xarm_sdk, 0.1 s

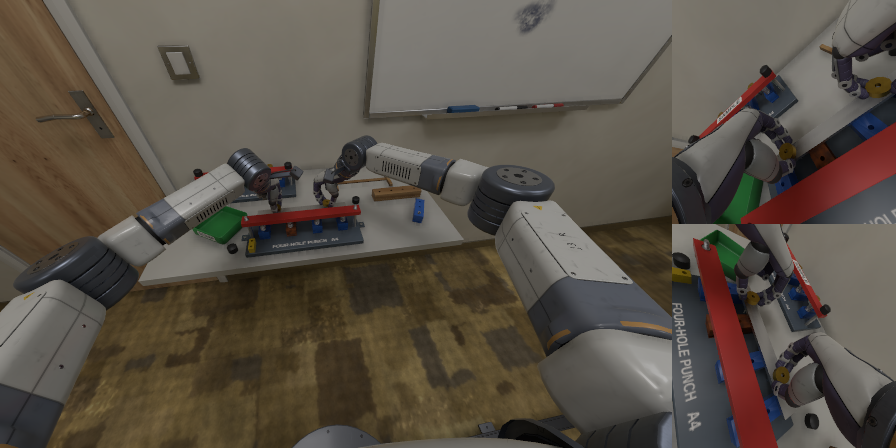R 714 -77 56, 0 -1 -100, 74 67 -1, 18, tips 16 30 124, 24 63 125, 6 64 124, -9 41 57, -21 41 52. L 716 83 56, 1 0 -100, -100 6 -1, 19, tips 13 -29 124, 24 -63 125, 6 -62 125, -10 -40 58, -21 -40 53. Base. Head -9 44. Camera 131 -13 516, 72 -12 -69, -16 -99 0
right.set_servo_cartesian([714.2, -77.1, 55.7, -179.6, 0.1, 132.2])
right.set_gripper_position(163)
right.move_thumb(16.0, 29.9, 123.8)
right.move_index(23.5, 62.8, 124.7)
right.move_middle(5.6, 63.9, 124.3)
right.move_ring(-9.5, 41.0, 56.8)
right.move_little(-21.5, 41.0, 52.1)
left.set_servo_cartesian([715.7, 83.2, 55.7, -179.6, -0.1, -93.3])
left.set_gripper_position(167)
left.move_thumb(13.3, -28.7, 124.1)
left.move_index(23.6, -63.4, 124.8)
left.move_middle(6.1, -61.7, 124.8)
left.move_ring(-10.0, -39.9, 58.2)
left.move_little(-21.2, -39.8, 52.9)
base.move(0.0, 0.0, 0.0)
head.move(-9.2, 43.6)

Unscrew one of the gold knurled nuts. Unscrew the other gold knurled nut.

right.set_servo_cartesian([715.2, -76.9, 55.4, -180.0, -0.2, 152.7])
right.set_gripper_position(28)
right.move_thumb(16.0, 51.9, 116.8)
right.move_index(21.7, 53.9, 121.7)
right.move_middle(5.5, 55.0, 120.3)
right.move_ring(-10.5, 41.8, 56.2)
right.move_little(-21.4, 41.8, 51.4)
left.set_servo_cartesian([716.1, 82.0, 55.5, -180.1, 0.1, -72.8])
left.set_gripper_position(34)
left.move_thumb(17.3, -43.7, 120.1)
left.move_index(22.6, -57.4, 122.8)
left.move_middle(6.1, -55.7, 122.7)
left.move_ring(-10.4, -40.1, 57.6)
left.move_little(-20.9, -40.4, 51.6)
base.move(0.0, -0.1, 0.0)
